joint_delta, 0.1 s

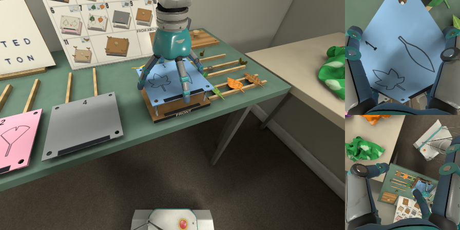R joints 97 99 -59 112 -59 112 133, 321 -401 1245, 0 0 -100, 0 100 0, 66, tips 0 -40 120, 94 0 110, 0 39 120, -94 0 110. L joints 82 15 -91 72 -93 71 6, 459 2 852, 0 0 -100, 38 -92 0, 126, tips 0 84 116, 84 0 116, 0 -85 116, -85 0 115. Torso joints 486. Base. Head 0 50. Camera 153 0 1074, 64 0 -77, 0 -100 0

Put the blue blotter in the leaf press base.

Rt500500500i502500498m500500500r498500498 L498501498503498498502500t500498501i497501503m500503502r504500502 B500500500 E499500
